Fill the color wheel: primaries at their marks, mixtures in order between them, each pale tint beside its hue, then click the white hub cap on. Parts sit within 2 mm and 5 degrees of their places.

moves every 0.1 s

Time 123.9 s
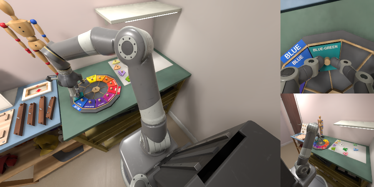C553 R393628347484598493469502595011t500482676i530609668m500516678r470609668e497539324

R500503500
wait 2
R500500500
hold
Rt500502499m500495498
Rt500501500m500498500
R500501500t500499500m500501500
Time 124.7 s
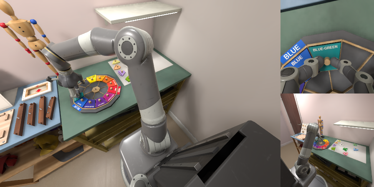C553 R393629347484598493469502595011t500482676i530609668m500516678r470609668e497539324

R500500500t500498500m500502500
Rt500496500m500504500
R500498500t500495500m500505500
R500495500t500491500i500507495m500510500r500508495
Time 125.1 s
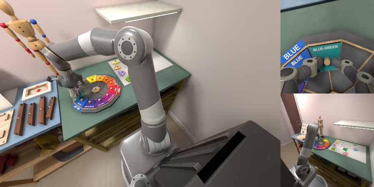C553 R393629347484598493469502595018t500478676i530609668m500519679r470609668e497539324

R500492500t500492500i500510493r500510494
R501490501i500512491r500510493
R505486503500503500500i500509493r500509493
R510483507500506501500
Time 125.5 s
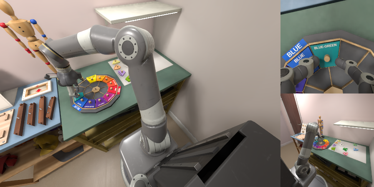C553 R394624348484598493471502596033t500471676i530620660m500527679r470619661e498537322

R517484513499510501500i500504498r500505496
R525489519499514501500e519491489
R533494526500518502500i500502499
R540497531500522502500
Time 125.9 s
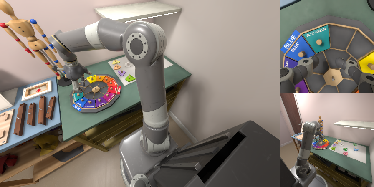C553 R403619354481598495488502599034t500470676i530624657m500528679r470624657e506533316

R545500534500526502500
R548501536500528503500
R549501537500528503500
R549501537501527502500
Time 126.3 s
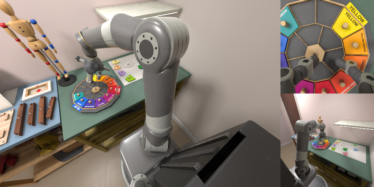C553 R425619372476597505533503594034t500470676i530625657m500528679r470625657e513528304

R548501537502528502500
R548501536502528502500
R548501537502526501500
R548501538502524501500
